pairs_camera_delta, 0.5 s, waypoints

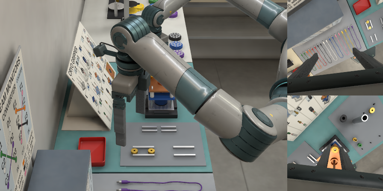R 33 -86 1943, -1 81 58, 76 -37 53, 32. L -32 73 1223, -1 82 58, 34 -54 77, 128. Base. Camera 1979, 1 -82 -58

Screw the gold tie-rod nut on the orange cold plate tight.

R: position x=+0 y=+1 z=+0 rotation rx=+0.5 ry=-59.1 rz=-42.7 | L: position x=+0 y=+0 z=+0 rotation rx=+0.0 ry=+0.0 rz=+0.0 | base forward=+0 left=+0 turn_left=+0.0
